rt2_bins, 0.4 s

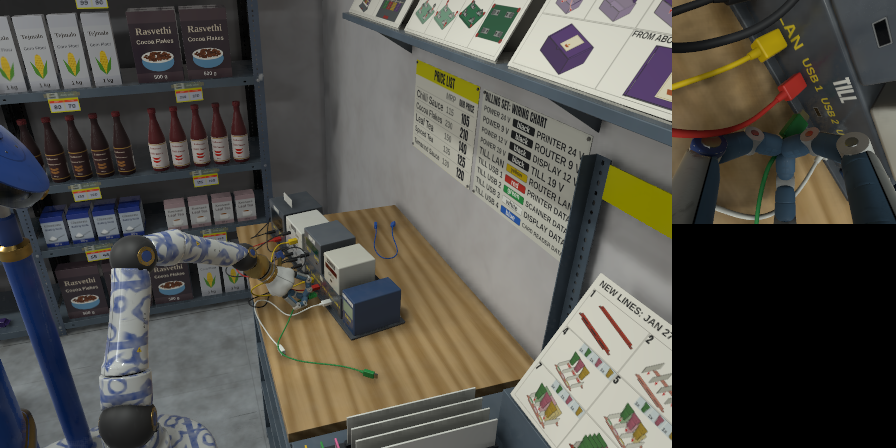R 579 300 881, 68 0 -74, 36 -87 34, 0, tips 0 -9 133, 6 2 131, -7 6 134. Base. Camera 119 -898 1790, 38 80 -46, 90 -43 -2

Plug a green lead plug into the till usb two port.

0 135 123 128 141 137 104 255 128 127 129 129 129 129 126 129 129 128 128 128
